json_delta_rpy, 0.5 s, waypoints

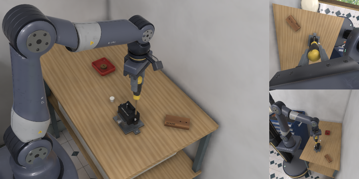R 458 -15 250, 1 -1 -100, -93 -37 0, 33. Base. Camera -57 -607 997, 46 54 -70, 78 -62 4

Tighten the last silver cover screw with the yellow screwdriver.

{"arm": {"position": {"x": -0.8, "y": -2.0, "z": -12.0}, "grip": 0.21}, "base": {"forward": 0.0, "left": -0.1, "turn_left": 0.0}}
